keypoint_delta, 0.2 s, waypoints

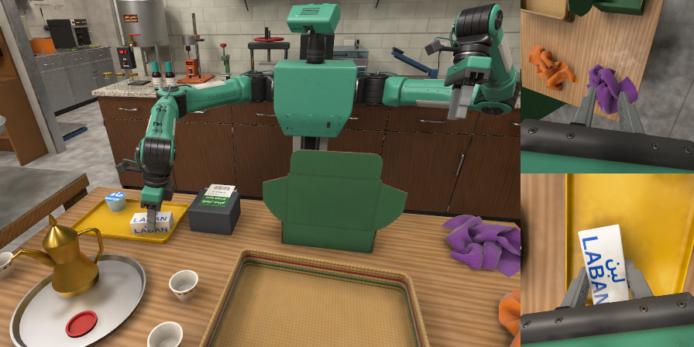R -305 497 671, -22 98 -3, -7 1 100, 48. L 469 216 696, -16 93 -34, 18 37 91, 30. Base. Camera 529, -1 47 88, 100 2 0

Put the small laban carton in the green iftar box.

R501500499499500506500500497 L500500500 B500500500
